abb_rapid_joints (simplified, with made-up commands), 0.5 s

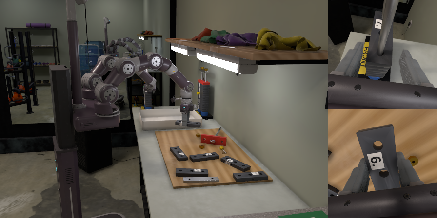R joints -3 39 28 65 0 48 46, 545 -159 127, -1 0 -100, 68 73 0, 50. L joints 21 47 38 46 93 -44 118, 590 555 180, 24 83 -51, 96 -29 -1, 67. Torso joints 784. Base. Camera -272 -1617 662, 40 88 -26, 91 -42 0
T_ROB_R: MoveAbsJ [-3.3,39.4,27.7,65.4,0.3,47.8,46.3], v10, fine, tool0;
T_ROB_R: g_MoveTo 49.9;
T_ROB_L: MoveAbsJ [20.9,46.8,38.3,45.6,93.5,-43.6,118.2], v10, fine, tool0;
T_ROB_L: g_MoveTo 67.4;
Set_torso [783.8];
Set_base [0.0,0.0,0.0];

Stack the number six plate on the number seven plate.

T_ROB_R: MoveAbsJ [-7.4,32.0,28.4,71.2,-0.1,48.7,-5.1], v100, fine, tool0;
T_ROB_R: g_MoveTo 39.9;
T_ROB_L: MoveAbsJ [9.2,11.3,59.6,69.9,79.7,-41.5,132.7], v400, fine, tool0;
T_ROB_L: g_MoveTo 83.7;
Set_base [-0.2,-0.2,0.0];
